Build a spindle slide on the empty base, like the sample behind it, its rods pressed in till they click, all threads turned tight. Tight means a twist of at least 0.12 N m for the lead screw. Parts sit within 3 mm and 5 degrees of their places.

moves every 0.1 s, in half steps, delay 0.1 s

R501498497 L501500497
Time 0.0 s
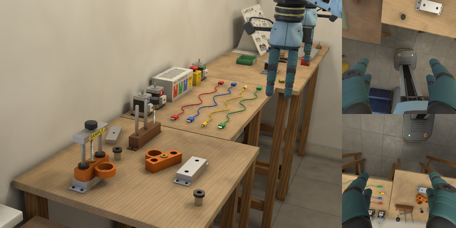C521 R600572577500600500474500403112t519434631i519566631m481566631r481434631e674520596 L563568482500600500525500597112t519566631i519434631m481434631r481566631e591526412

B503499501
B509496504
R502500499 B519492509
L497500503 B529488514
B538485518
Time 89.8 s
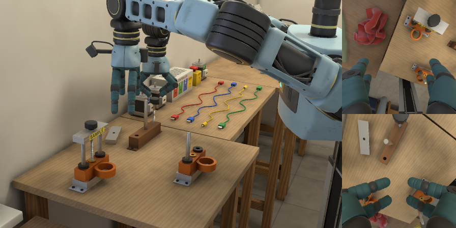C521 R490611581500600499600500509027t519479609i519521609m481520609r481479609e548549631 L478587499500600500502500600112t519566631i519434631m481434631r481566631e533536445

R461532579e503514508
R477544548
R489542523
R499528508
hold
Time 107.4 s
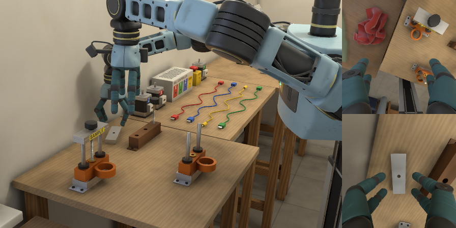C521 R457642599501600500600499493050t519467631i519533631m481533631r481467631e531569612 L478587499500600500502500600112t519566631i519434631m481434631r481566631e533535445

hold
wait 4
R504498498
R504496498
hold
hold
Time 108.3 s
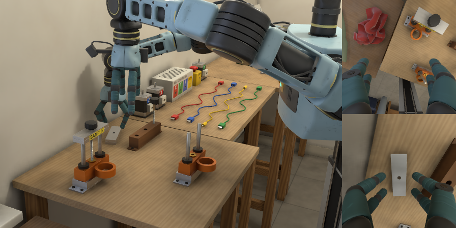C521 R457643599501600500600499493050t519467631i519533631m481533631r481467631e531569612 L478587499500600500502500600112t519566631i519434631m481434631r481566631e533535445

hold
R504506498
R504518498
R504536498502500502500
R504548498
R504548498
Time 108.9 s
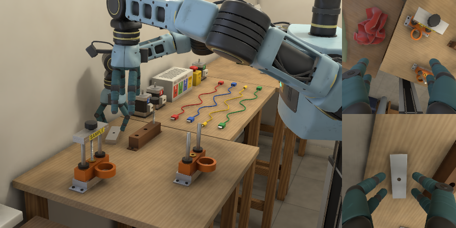C521 R457647598500600500600500493050t519467631i519533631m481533631r481467631e530571611 L478587499500600500502500600112t519566631i519434631m481434631r481566631e533535445

R504538498
R504522500
hold
hold
hold
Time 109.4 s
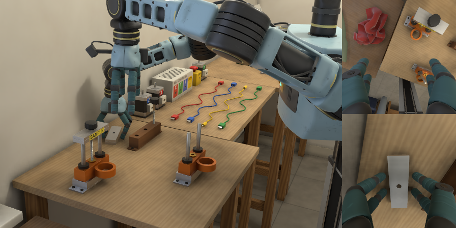C521 R457652598500600501600500493050t519467631i519533631m481533631r481467631e530574610 L478587499500600500502500600112t519566631i519434631m481434631r481566631e533535445

hold
R502498498t500511500i500489500m500489500r500511500
Rt500509499i500486498m500486498r500514498
Rt500503500i500497500m500496500r500504500
Rt500504500i500496500m500496500r500504500
Rt500513497i500482495m500482495r500518495
Rt500526490i500462482m500462482r500538482
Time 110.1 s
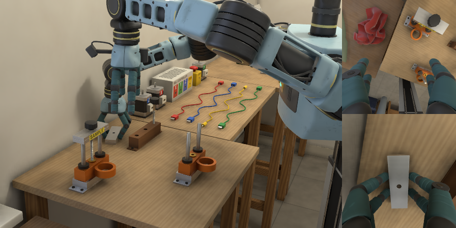C521 R457652598500600501600500493034t519475631i519525631m481525631r481475631e530574609 L478587499500600500502500600112t519566631i519434631m481434631r481566631e533535445

Rt500533482i500453469m500452468r500547468
Rt500529486i500458475m500457474r500542474
R504490500t500525489i500461479m500461479r500538479
R504478500t500522491i500464481m500463481r500535482
R510460495t500521491i500465482m500465482r500534483
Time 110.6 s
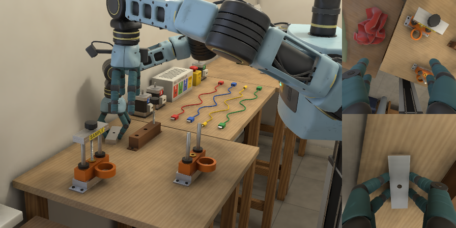C521 R457652598500600501600500493029t519478630i519523631m481523631r481478630e530574610 L478587499500600500502500600112t519566631i519434631m481434631r481566631e533535445

R517444485500502500500t500520492i500466483m500466483r500532484e507458520
R525440480500504500500i500467484m500467484e510456525
R525452478
R529464478500504498500
R532470472500506498500
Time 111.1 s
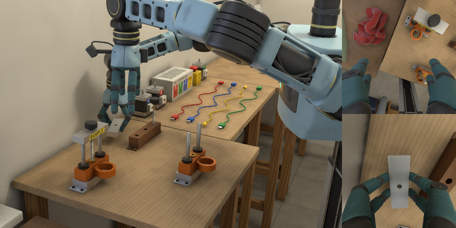C521 R460643596499600501600501492030t519478630i519523631m481523631r481478630e532566615 L478587499500600500502500600112t519566631i519434631m481434631r481566631e533535445

R543464459500508500500
R562452442500512500500
R577442427498514500500
R589436418498516500500
R594436412498518498500
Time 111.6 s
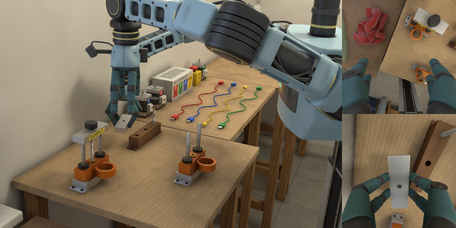C521 R470635586499600501599501485030t519478630i519523631m481523631r481478630e537559621 L478587499500600500502500600112t519566631i519434631m481434631r481566631e533535445

R596436409500518498500
R596438409500518498500
R596438407500518498500e508458495
R598438407500518498500e503458488
R598438407498518498500e501458482
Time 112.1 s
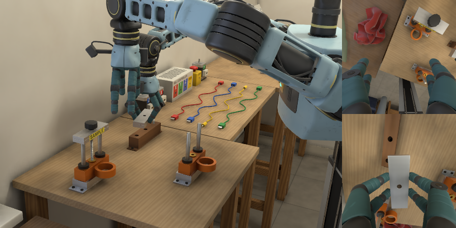C521 R488623568499600501596501473030t519478630i519523631m481523631r481478630e540550623 L478587499500600500502500600112t519566631i519434631m481434631r481566631e533535445

R598440407498518498500e499460478
R598440409498518498500e496458470
R592450412500516498500
R585466418500516498500
R568488435500512498500
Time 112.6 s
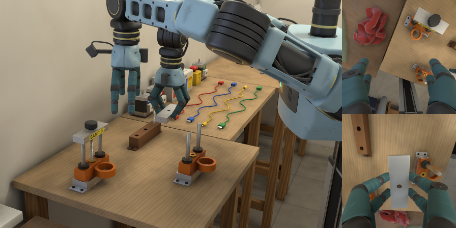C521 R507612551499600500592501462030t519478630i519523631m481523631r481478630e539542618 L478587498500600500502500600112t519566631i519434631m481434631r481566631e533535445

R545510459
R523520480
hold
R504508498
hold
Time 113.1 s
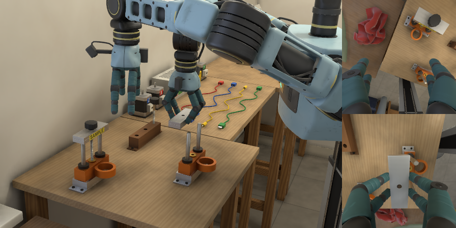C521 R513614544500600500591500458030t519478630i519523631m481523631r481478630e537542614 L478587498500600500502500600112t519566631i519434631m481434631r481566631e533535445

hold
hold
R514498495t500519493i500466483m500466483r500532485
R525500490
R539500483500500498500
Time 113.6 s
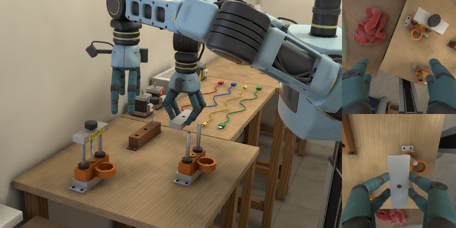C521 R515614543500600500591500458030t519478630i519523631m481523631r481478630e537542614 L478587498500600500502500600112t519566631i519434631m481434631r481566631e533535445

R545502479
R541504479
R531508484
R517512491
R510516497
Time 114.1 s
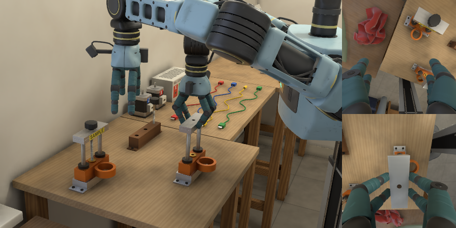C521 R521616540501600500591499458030t519478630i519523631m481523631r481478630e536541612 L478587498500600500502500600112t519566631i519434631m481434631r481566631e533535445

R504518500
R502518500
R502514500
hold
hold
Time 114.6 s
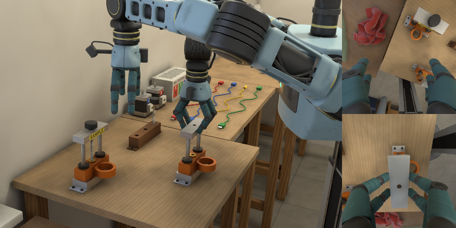C521 R522619540501600500591499458030t519478630i519523631m481523631r481478630e535543612 L478587498500600500502500600112t519566631i519434631m481434631r481566631e533535445

hold
Rt500510497i500482494m500482494r500517494
R502496500t500499500i500499500m500501500r500501500
R502488500t500498500i500502500m500502500r500498500
R502474502t500496500i500504500m500504500r500496500
R497452512500494500500t500494500i500506500m500506500r500493500
R490438529500488500500t500494501i500506500m500506500r500493500
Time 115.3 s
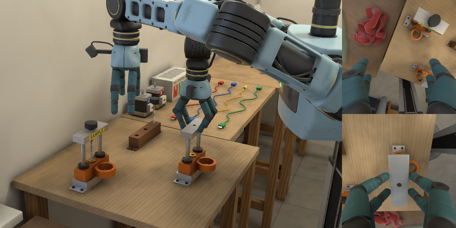C521 R521616540501600500591499458039t519473630i519527631m481528631r481473631e536542613 L478587498500600500502500600112t519566631i519434631m481434631r481566631e533535445

R478446558500476500500m500504500r500495500
R465466584500464500500i500502500
R457484603500456500500
R453494611500452502500e547526571
R453496613502452502500e549524567
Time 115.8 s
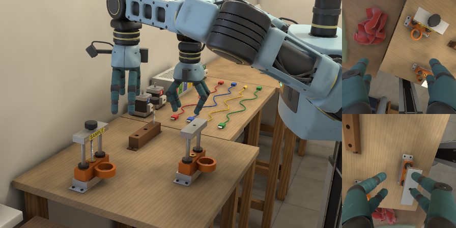C521 R515609555501600499598499480047t519469631i519531631m481531631r481469631e544544625 L478587498500600500502500600112t519566631i519434631m481434631r481566631e533535445

R453498613502450502500e548524559
R453496613502450500500
R451498615502450500500
R451498615502452500500
R451498615502452502500
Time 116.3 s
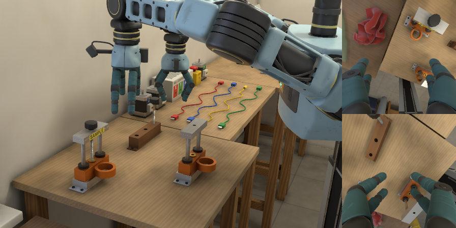C521 R505608578501600499599499513047t519469631i519531631m481531631r481468631e554549636 L478587498500600500502500600112t519566631i519434631m481434631r481566631e533535445

R451498613502452502500
R451498613502450502500
R451498613502450502500
R453500609502452502500
R462516593502460502500e509510507
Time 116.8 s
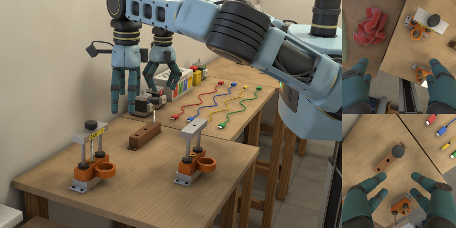C521 R495608600501600499589500545047t519469631i519531631m481531631r481468631e559554641 L478587499500600500502500600112t519566631i519434631m481434631r481566631e533535445

R471534570502470502500e502510504
R483544543502480500500
R491542521
R498528506
R502514500
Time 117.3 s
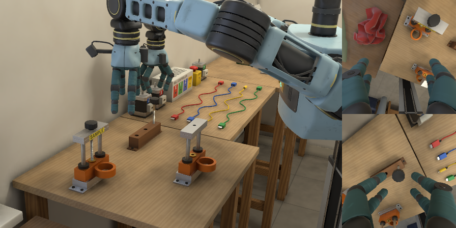C521 R491615610501600500582499557047t519469631i519531631m481531631r481468631e560556642 L478587499500600500502500600112t519566631i519434631m481434631r481566631e533535445

hold
hold
hold
hold
R502506498
R500514498500500502500
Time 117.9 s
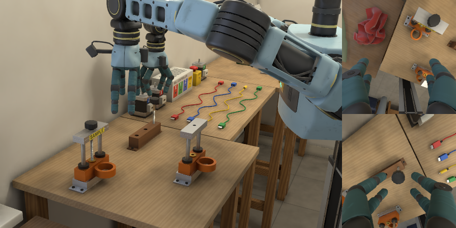C521 R491616610501600500582499557047t519469631i519531631m481531631r481468631e560556642 L478587499500600500502500600112t519566631i519434631m481434631r481566631e533535445

R500528498
R500540498
R500540498
R502532498
R502518498
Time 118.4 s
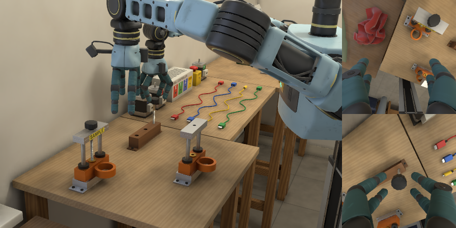C521 R490622610500600500582500557047t519469631i519531631m481531631r481468631e559558642 L478587499500600500502500600112t519566631i519434631m481434631r481566631e533535445

hold
hold
hold
Rt500506500i500494500m500494500r500505500
Rt500512500i500488500m500488500r500511500
Rt500512500m500488500r500512500
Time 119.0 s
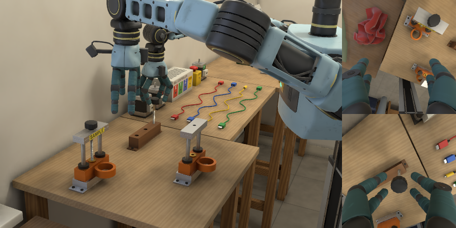C521 R490624610500600500582500557037t519474631i519527631m481527631r481472631e559558642 L478587499500600500502500600112t519566631i519434631m481434631r481566631e533535445

Rt500512500i500488500m500488500r500512500
Rt500510500i500489500m500489500r500511500
Rt500505500i500495500m500495500r500507500
Rt500504500i500495500m500495500
Rt500501500i500499500m500498500r500501500
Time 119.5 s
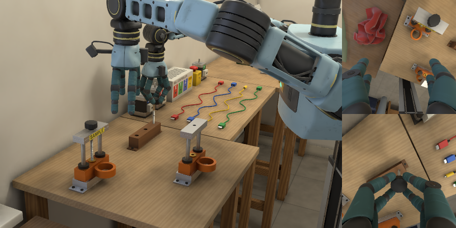C521 R490624610500600500582500557012t519487631i519514631m481515631r481485631e559558642 L478587499500600500502500600112t519566631i519434631m481434631r481566631e533535445

Rt500504498i500494498m500493497r500505498
R502500498t500507497i500489496m500488495r500511496
R502498498t500507497i500489495
R502486498t500505498i500492497m500492497r500508497
R502468498t500504499i500495498m500494498r500506498
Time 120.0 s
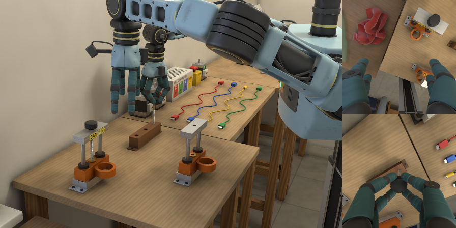C521 R490623610500600500582500557007t519488630i519511630m481512630r481487630e559558642 L478587499500600500502500600112t519566631i519434631m481434631r481566631e533535445

R504436498
R505408492
R516396469500488500500m500493497
R528400440500476500500t499505498i500493497m500492497r500508497e493466488
R542414411500462500500i500492496m500491496r500509496e489464485
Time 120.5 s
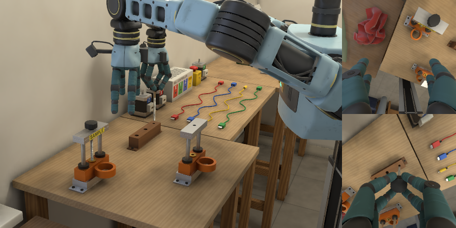C521 R492608606499600500579500561007t519489631i519512630m481513631r481487631e560554642 L478587499500600500502500600112t519566631i519434631m481434631r481566631e533535445

R549428393500454500500t499506497i500491496m500490496r500510496e485464481
R554438382500450498500e476464476
R558444378500448498500r500509496
R558446378500448498500
R558446378500448498500
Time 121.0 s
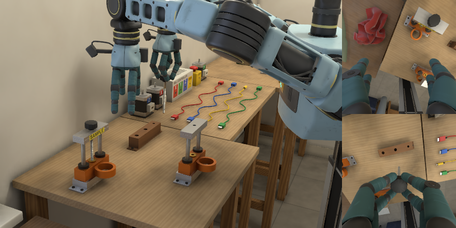C521 R502595584499600500555500583007t519489630i519512630m481512630r481487630e556547638 L478587499500600500502500600112t519566631i519434631m481434631r481566631e533535445

R558446378500448498500
R558446376500446498500
R558446376498446500500e460454439
R558446378498446500500e461452432
R558446378498448500500
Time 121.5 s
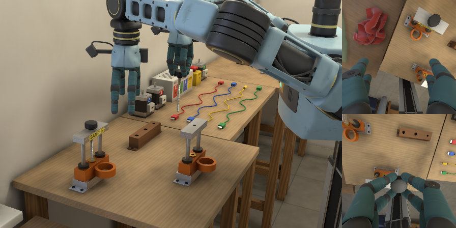C521 R512584561499600501523499597007t519489630i519512630m481512630r481487630e549539627 L478587498500600500502500600112t519566631i519434631m481434631r481566631e533535445

R558450380500448498500
R551470392500454498500
R542496413498462498500
R528520444498476498500
R516532471
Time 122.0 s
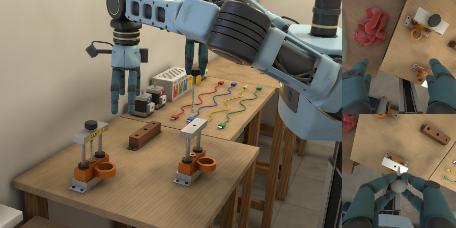C521 R521580541500600501494499600007t519489630i519512630m481512630r481487630e542533614 L478587498500600500502500600112t519566631i519434631m481434631r481566631e533535445

R507528489
R504516498t500503499i500495498m500494497r500505498
hold
Rr500506498
hold
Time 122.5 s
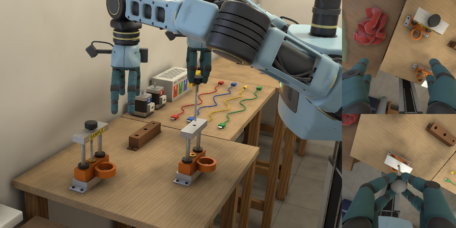C521 R522583540500600500492500600007t519489630i519512630m481513630r481487630e541534613 L478587498500600500502500600112t519566631i519434631m481434631r481566631e533535445

hold
hold
hold
R502500502
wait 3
R500506498
R498512496
R498518494
R498518496
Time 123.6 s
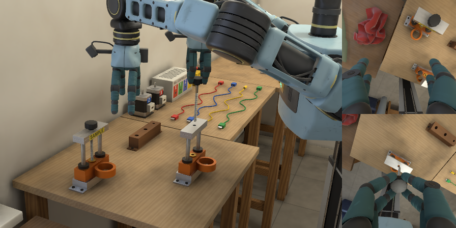C521 R521585540500600500492500600007t519489630i519512630m481513630r481487630e540535613 L478587498500600500502500600112t519566631i519434631m481434631r481566631e533535445

R500518498
R502518500
hold
hold
hold
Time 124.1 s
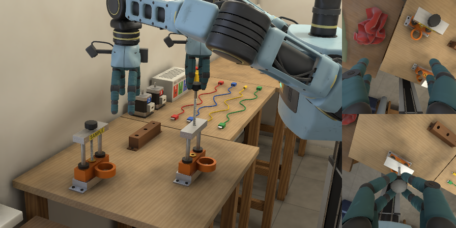C521 R521588539500600500492500600007t519489630i519512630m481513630r481487630e540536613 L478587498500600500502500600112t519566631i519434631m481434631r481566631e533535445

hold
R504506502498500502500
R506514504e505500508
R506530504498500502500
R504548502498500502500
R504568500
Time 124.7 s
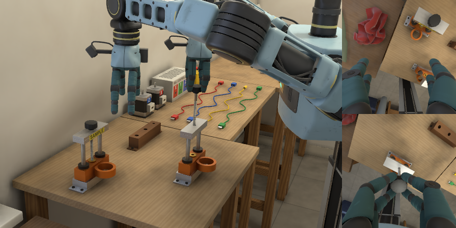C521 R521591540499600499492501600007t519489630i519512630m481513630r481487630e540537614 L478587498500600500502500600112t519566631i519434631m481434631r481566631e533535445

R502582500
R502576500t499504499i501494498m501493498r501508497
R504562502t499505498i501493497m501492497r501509496
R504542500t499506498i501492497m501491497r501510496
R504530500i501492497m501490497
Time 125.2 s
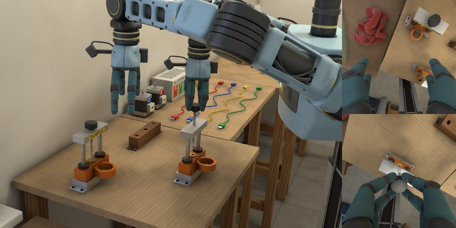C521 R521605540499600499492501600007t519489630i519512630m481513630r481487630e537542615 L478587498500600500502500600112t519566631i519434631m481434631r481566631e533535445

R502522500t500503499i501495498m501494498r501506498
R502518500i501495498m501493498
R502512500i501495498m501493498r501506498
Ri501495498m501493498r501506498
hold
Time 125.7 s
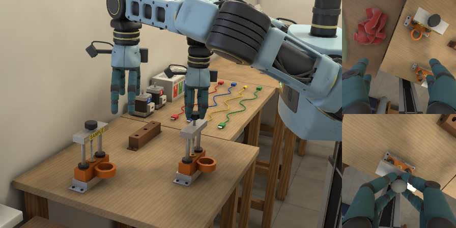C521 R521609540499600499492501600007t519489630i519512630m481513631r481487630e537544615 L478587498500600500502500600112t519566631i519434631m481434631r481566631e533535445

Rt499504499i501494498m501492497r501507497
Ri501493498m501492497r501508497
Ri501493498m501492497r501508497
R502500500500522500500t500505498i501492497m501491496r501508497
R502500500500564500500i501491497m501490496r501509496e504486494
R502502498500602500500i501492497m501490496r501509496
R502500498500628500500i501492497m501490496r501509496
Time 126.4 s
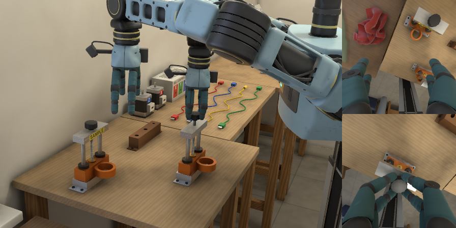C521 R522610540499600499509501600007t519489630i519511630m481512630r481487630e537542614 L478587498500600500502500600112t519566631i519434631m481434631r481566631e533536445

R502500498500638500500
R502500498500640500500e505472486
R500500496500642500500
R500500496500642500500
R500500496500642500500
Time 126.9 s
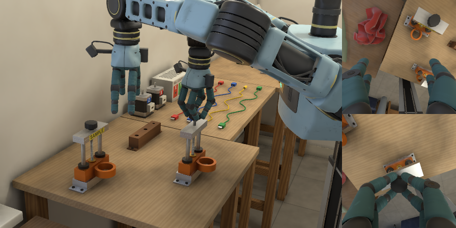C521 R522610540499600501585501552007t519489630i519512630m481512630r481488630e538537612 L478587499500600500502500600112t519566631i519434631m481434631r481566631e533535445

R500500498500642500500
R500500496500640500500e509470483
R498500496500642500500
R498500496500642500500
R498500498500642500500
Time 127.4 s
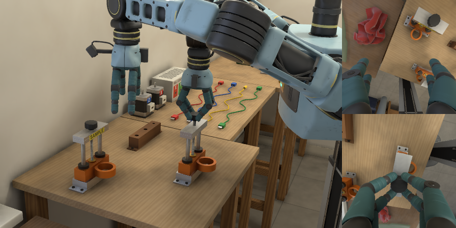C521 R522610540500600502592501460007t519489630i519512630m481512630r481488630e540532609 L478587499500600500502500600112t519566631i519434631m481434631r481566631e533535445

R498502498500642500500
R498500498500640500500e517468481
R498500498500618500500
R498500498500578502500
hold
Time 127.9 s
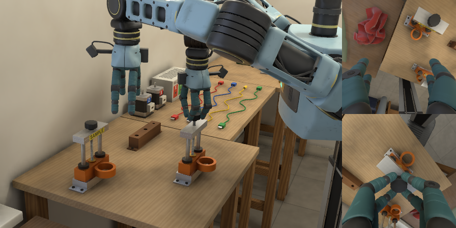C521 R521610540502600501524501403007t519489630i519511630m481512630r481488630e543526606 L478587499500600500502500600112t519566631i519434631m481434631r481566631e533536445

hold
hold
Rt499505498i501492497m501491497r501509497
R500500498500498500500t499504499i501494498m501493498r501506498
R500500498500496500500t500501499i500498499m500498499r500502499
R500500498500492500500t500499500i500501500m500501500r500499500
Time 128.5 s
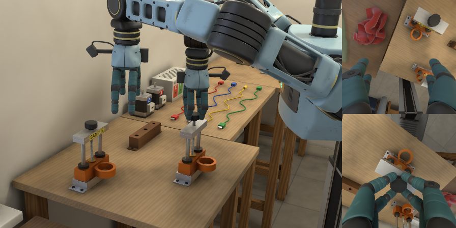C521 R521610540501600501514501401007t519488631i519511630m481512631r481487630e543525606 L478587498500600500502500600112t519566631i519434631m481434631r481566631e533536445

R500502498500480500500t500497500i500503500m500503500r500497500
R500500500500462500500t500495500i500505500m500505500r500496500
R500500500500426500500t499491500i500509500m500509500r500492500
R500500500500394500500t499491500i500509500m500507500r500492500
R502500500500370500500t499493500i500506500r500497500
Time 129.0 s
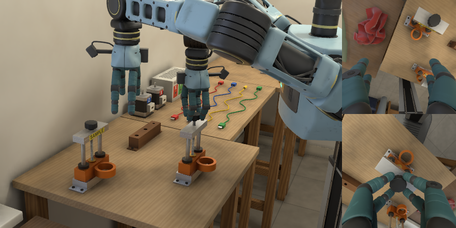C521 R521610539501600502537501407021t519481631i519518630m481518631r481481630e542528607 L478587498500600500502500600112t519566631i519434631m481434631r481566631e533536445

R502500500498360500500t500498501i500502501r500500501
R504500500498358500500t500501501
R504500502498356500500t500502500e487532513
R502500500500356502500i500499500
R502500500500356502500
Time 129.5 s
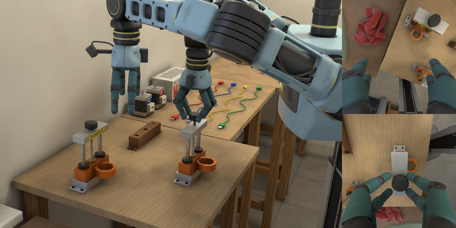C521 R521610539500600501597500476028t519478631i519522631m481521631r481479631e539534610 L478587498500600500502500600112t519566631i519434631m481434631r481566631e533535445

R502498500500356500500
R502498500500356500500
R502500500500356500500e493524512
R502500502500356500500
R502500500500356500500
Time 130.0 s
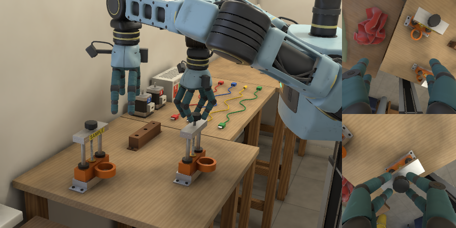C521 R521610539499600500574500568027t519479631i519521631m481521631r481479631e537540612 L478587498500600500502500600112t519566631i519434631m481434631r481566631e533535445

R502498500500356500500
R502500500500356500500
R502500500500356500500e494522506
R502500502500356500500
R502498500500356500500
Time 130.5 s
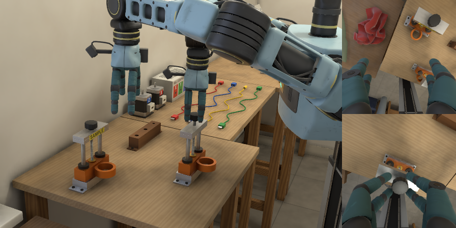C521 R521610539499600500484500599027t519479631i519521631m481521631r481479631e536545614 L478587498500600500502500600112t519566631i519434631m481434631r481566631e533536445

R502498500500356500500
R502500500500356500500e494520502
R502500500500356500500
R502500502500356500500
R502498500500356500500
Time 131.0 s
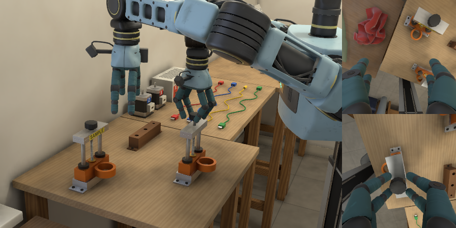C521 R521610539500600500409500542027t519479631i519521631m481521631r481479631e535549614 L478587498500600500502500600112t519566631i519434631m481434631r481566631e533536445

R502500500500356500500e494518498
R502500500500356500500
R502500500500356502500
R504500500500356502500
R504498500500364502500e498510500
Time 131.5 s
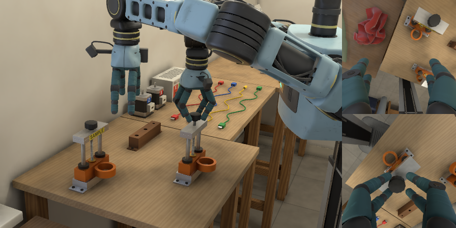C521 R521610539500600500415500448027t519479631i519521631m481521631r481479631e534552615 L478587498500600500502500600112t519566631i519434631m481434631r481566631e533535445

R502500500500400500500
R502498500500442500500
hold
hold
hold
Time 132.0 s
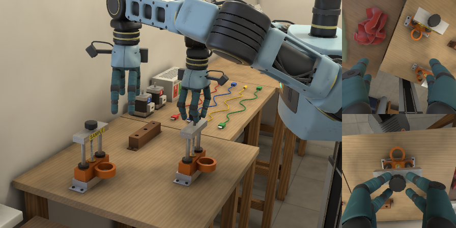C521 R521610539500600500454500411027t519479631i519521631m481521631r481479631e534553615 L478587498500600500502500600112t519566631i519434631m481434631r481566631e533536445

hold
R506500502
R508498501
R508498501
R506498502
hold
